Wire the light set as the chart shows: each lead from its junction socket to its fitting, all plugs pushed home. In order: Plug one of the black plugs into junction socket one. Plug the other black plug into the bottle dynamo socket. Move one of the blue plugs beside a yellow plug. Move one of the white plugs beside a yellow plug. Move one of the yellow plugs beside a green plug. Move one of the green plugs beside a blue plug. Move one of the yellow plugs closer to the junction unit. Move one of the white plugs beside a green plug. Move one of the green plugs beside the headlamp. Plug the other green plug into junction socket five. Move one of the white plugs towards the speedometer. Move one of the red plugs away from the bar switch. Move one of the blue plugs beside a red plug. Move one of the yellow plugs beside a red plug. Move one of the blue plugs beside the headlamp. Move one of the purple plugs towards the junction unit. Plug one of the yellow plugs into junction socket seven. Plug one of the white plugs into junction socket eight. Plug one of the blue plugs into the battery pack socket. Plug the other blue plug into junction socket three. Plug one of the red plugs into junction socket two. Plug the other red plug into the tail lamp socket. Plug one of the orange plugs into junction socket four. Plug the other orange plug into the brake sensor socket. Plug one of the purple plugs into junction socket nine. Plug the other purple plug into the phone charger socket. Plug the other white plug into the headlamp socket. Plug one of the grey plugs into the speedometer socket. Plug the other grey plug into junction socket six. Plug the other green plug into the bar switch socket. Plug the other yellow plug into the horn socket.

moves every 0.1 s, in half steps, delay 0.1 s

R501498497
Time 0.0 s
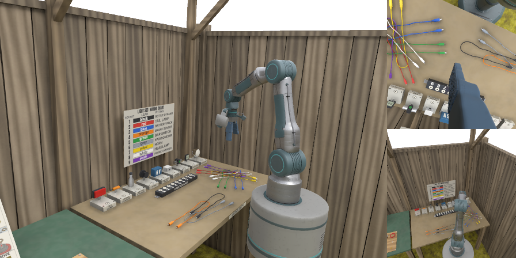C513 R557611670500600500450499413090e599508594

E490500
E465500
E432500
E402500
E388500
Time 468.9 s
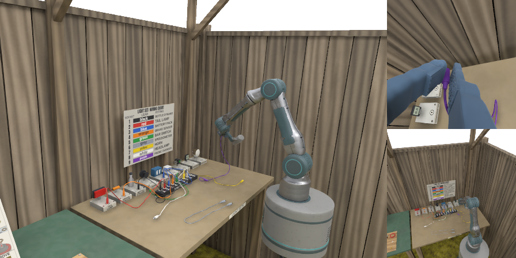C513 R560620738520547586553568450010e606531639

R503426458496516538500
R500424460496514538500
R499422461495512538500
R499422464496512539500
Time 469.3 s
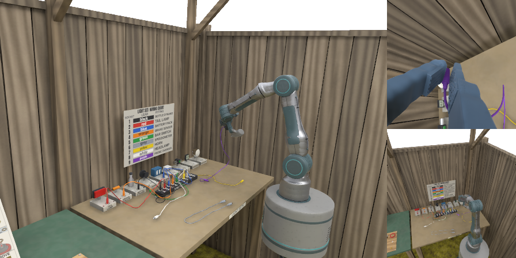C513 R561604729515555583527578444010e618525629

R499422467495510539500
R499422467495510539500
R498422465495508539500
R497424466495508539500
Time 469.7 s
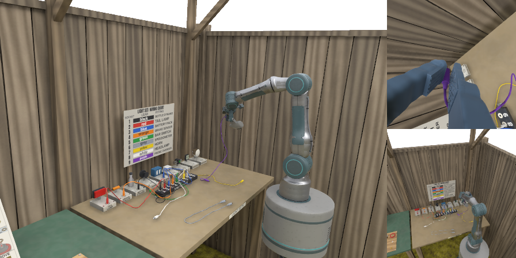C513 R560588722504560580499580440010e631522620

R497422466494506539500
R497422466494506539500
R499422465493504540500
R497422466493504540500
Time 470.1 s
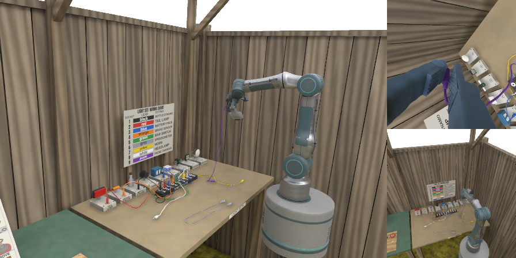C513 R559572715490563577474573437010e642521613

R497422466493502540500
R497420466493502540500
R497420466493502540500
R496420464493500540500
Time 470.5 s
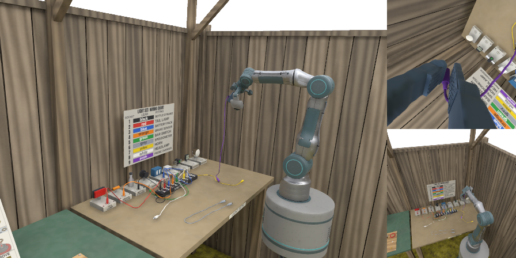C513 R558556708473561574452558434010e652522606

R497422466493498540500
R498420465493498541500
R498420465492498542500
R498420465491496540500
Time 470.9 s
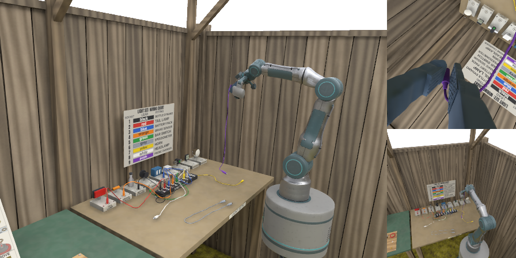C513 R557540701455555571438538431010e659524600

R497420465492494540500
R497420465492494540500
R498422467491494539500
R498428471492494536500
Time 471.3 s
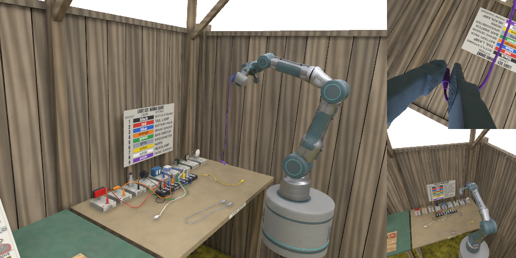C513 R556523693438544565433515427010e664526594

R500446477496494527500
R500464484497496518500
R501482492
hold
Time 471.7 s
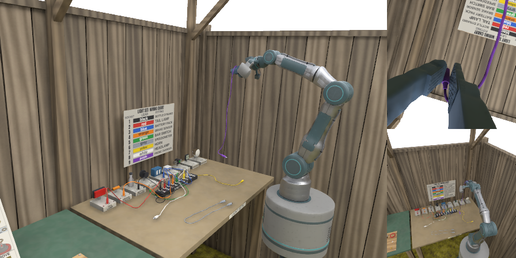C513 R556513689429534562434500425010e666527591

hold
hold
hold
R500500500
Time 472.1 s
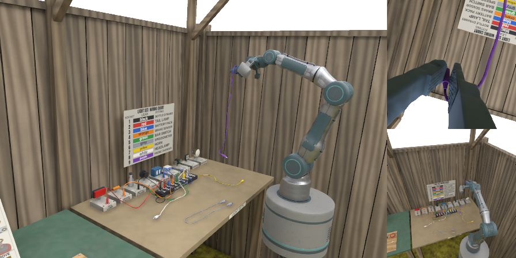C513 R556513689429534562434500424010e666528590

hold
R500500500
hold
hold
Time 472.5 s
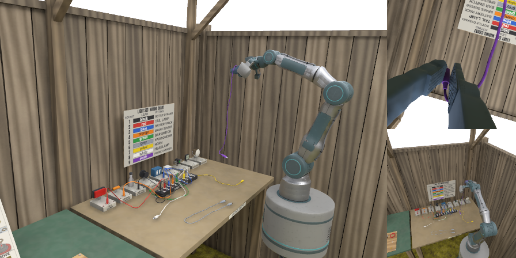C513 R555513689429534562434500424010e666527591

hold
hold
hold
hold
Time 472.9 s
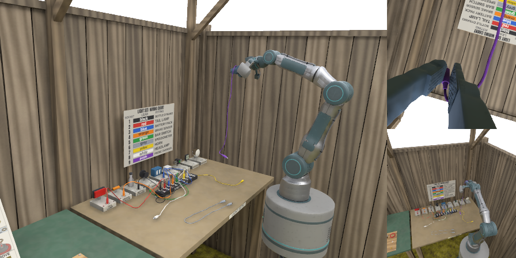C513 R555513689429534562434500424010e666527591

hold
R511520491499500498500
R520544480496498495500
R529568470492498494500
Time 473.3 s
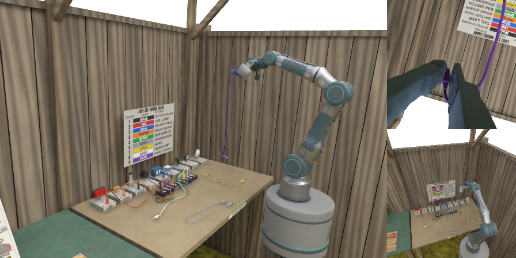C513 R556517688429535561435500424010e667528590

R534584463491498492500
R537596460489498491500
R539598459490498488500
R537598461490498488500
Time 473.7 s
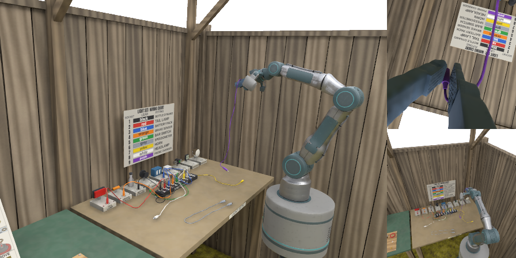C513 R563535681430542558436499423010e674532583

R535596460488498489500
R529596466488498489500
R520596473488496489500
R500596490490496490500
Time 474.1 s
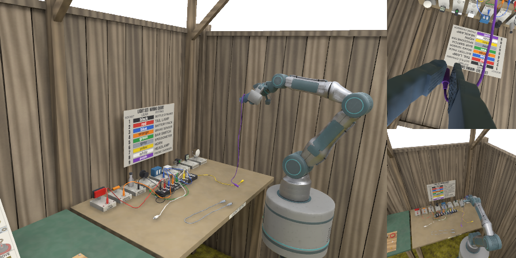C513 R570555673433551553437498422010e681538576

R481596508490498490500
R464596522490498488500
R456596528490498488500
R452594530490498490500
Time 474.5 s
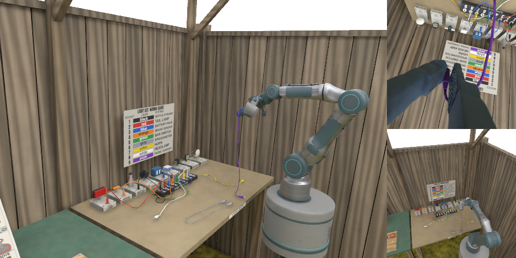C513 R565576675436560548438497421010e678535580

R454592529491498492500
R454592529491496492500
R453592527491496492500
R449588529490498490500
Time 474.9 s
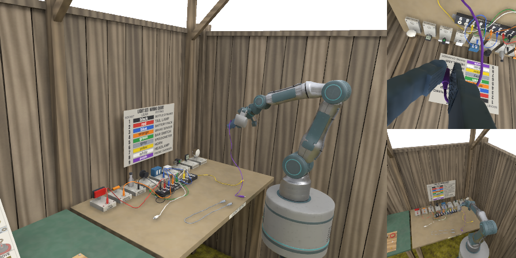C513 R555596682440568542440496420010e664527593

R447586530490498490500
R443582531491498492500
R441582532491498492500
R440580530491498492500
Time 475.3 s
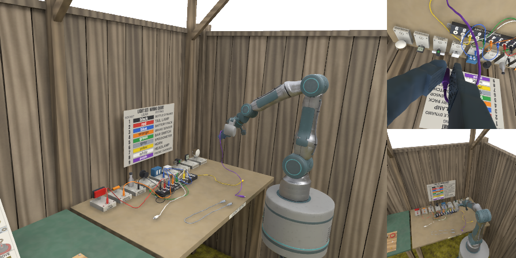C513 R543615688444575536440494420010e645522609

R443580530491496492500
R443578530491496492500
R441578531491498491500
R439580531491498491500
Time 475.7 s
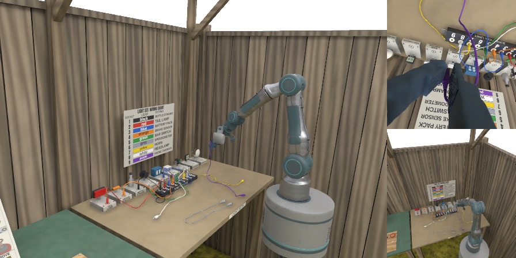C513 R530633696449581530442493419010e625523626

R440580530490498493500
R440578530490498493500
R441578531491498491500
R442578533492498491500
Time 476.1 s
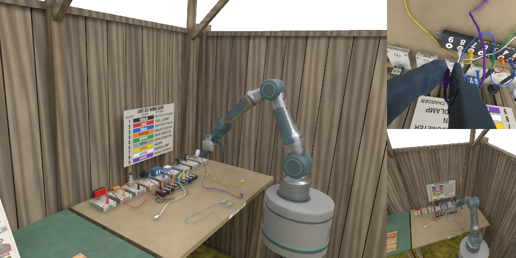C513 R517651703455586523442491419010e605532641

R445576533493498493500
R456570528493498493500
R468564521494498494500
R483554511495498496500
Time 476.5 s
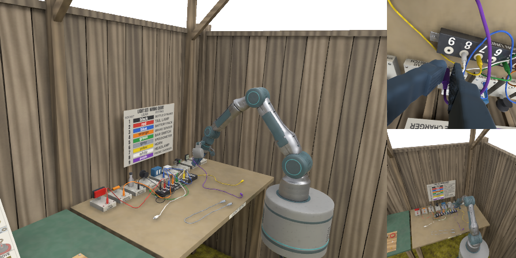C513 R506667709460590516443490419010e590544653

R493546504496498498500
R498530501
R500518500499500498500
R501506497
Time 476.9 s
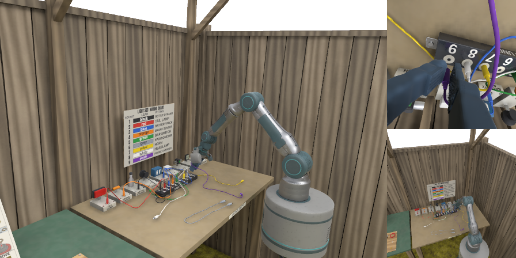C513 R504677711462591514444489418010e584552658

R501500497
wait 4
R502496499
hold
hold
hold
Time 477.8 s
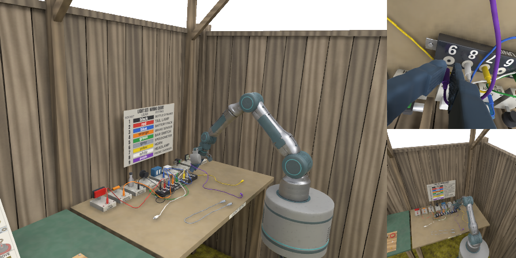C513 R504677711462592514443489418010e583552659

R501500497
R501504494
R501508494
R500508496
R500508496503500501500
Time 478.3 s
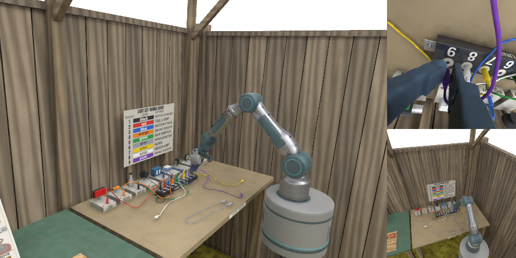C513 R504679710462592514443489418010e582553659

R501508497
R501508497
R502508499499500498500
R502508499497500495500
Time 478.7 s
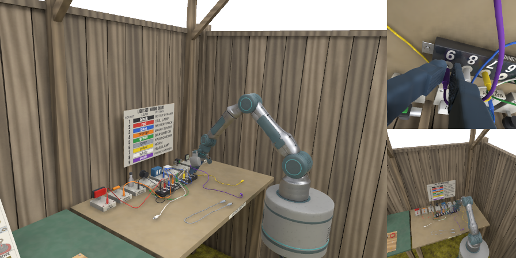C513 R504681710462591515443490418010e581554659

R502508496494498494500
R505510497492498491500
R507514496494498490500
R507516496495500492500
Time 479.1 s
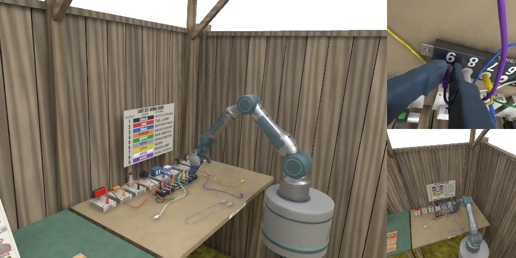C513 R504682710466594511444489418010e580556660

R507520496496500493500
R507522496
R506524494
R506526494
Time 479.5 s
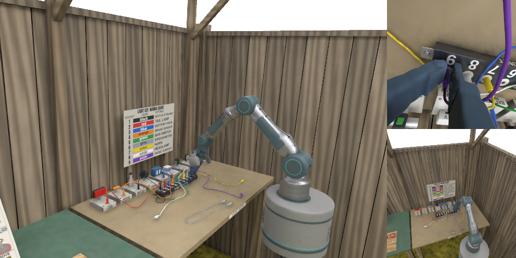C513 R504683710469594510444490418009e579557661

R507530493
R507534493
R507540493
R508542495
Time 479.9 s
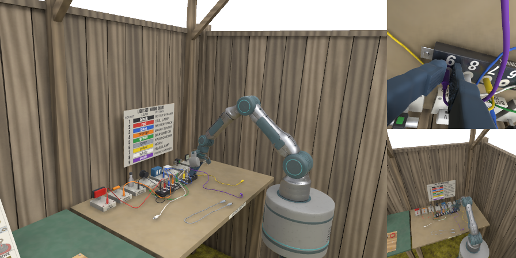C513 R504684710468594510444490418010e579557661

R502498499499500498500
hold
hold
hold
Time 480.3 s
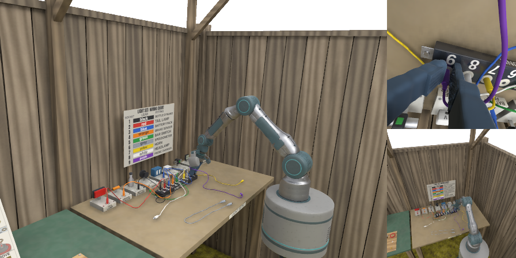C513 R504684710469595510444490418010e579557661

hold
hold
R505500497496502498510
hold
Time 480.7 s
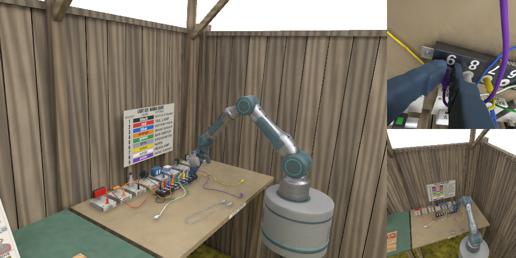C513 R504684710469594510444490418010e579557661

hold
R503498498
hold
hold
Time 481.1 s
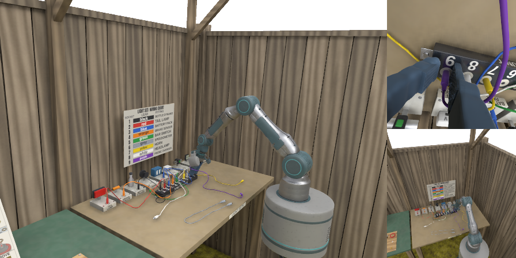C513 R504684710470595509443489418020e579557661

hold
R502496496
R506492494501498497500
R510480494502496496500
R516466492503492493500
R521454489504486488500
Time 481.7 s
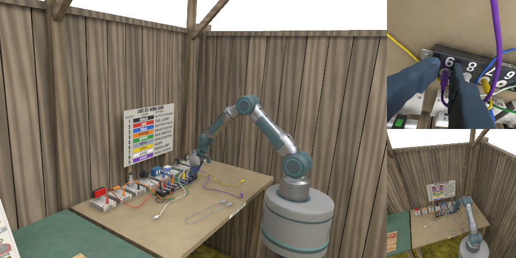C513 R505682709471595509444491418020e580556660

R526450489507480481500
R531456487509476476500
R537470480510474472500
R541484470511474472500
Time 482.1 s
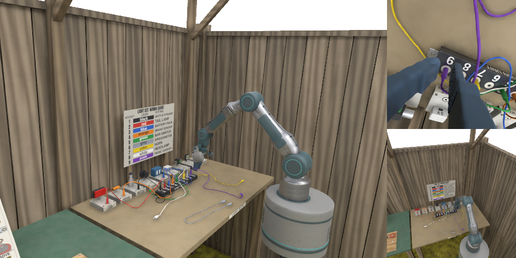C513 R511673707481598510455501411020e583551656

R546496466510474473500
R547500462510474474500
R550502463510474472500
R549502461511474472500
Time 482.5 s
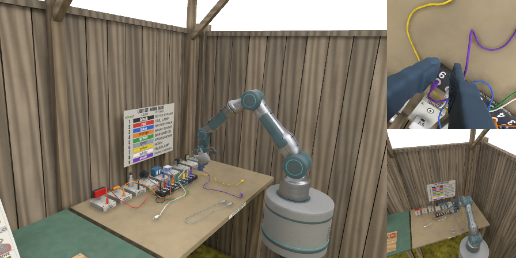C513 R520672700498599516475515404020e583547650

R550500462509474471500
R549500464508474472500
R548500463509474472500
R548502463509474473500
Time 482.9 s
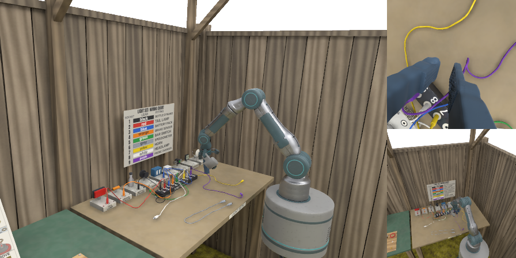C513 R530672693514596524498525403020e583545644

R549500464510474473514
R549500464510474473500
R550500463511476473500
R548500464509476474500
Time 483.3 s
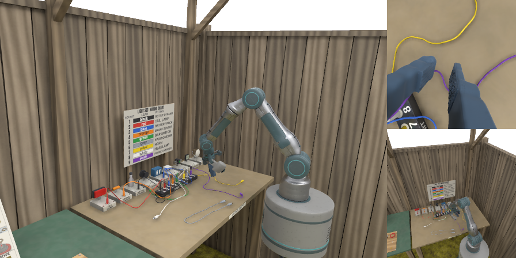C513 R540673685526590535522530407034e582544638

R548500464509474474500
R549500465510474474500
R547500464509474472500
R547500466509474472500
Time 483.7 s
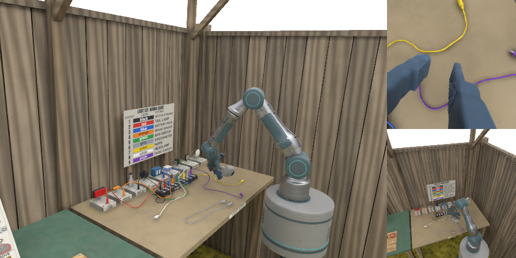C513 R550674677535581547545530416034e580543631

R547500465510474474500
R548498464511474473500
R548498465511474473500
R547500467509476473500
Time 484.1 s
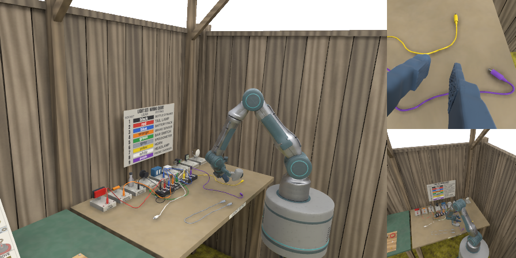C513 R559674670539569561566525429034e577544623

R546500467510476473500
R544500466510474473500
R546498464509474474500
R544498465509474473500
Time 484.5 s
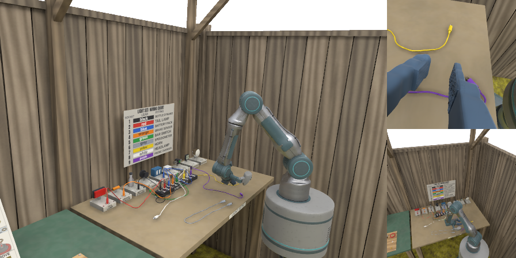C513 R569674663538557573582516445034e573547614

R546500465510476473500
R542502469511476473500
R539506472509476475500
R530516481507476475500
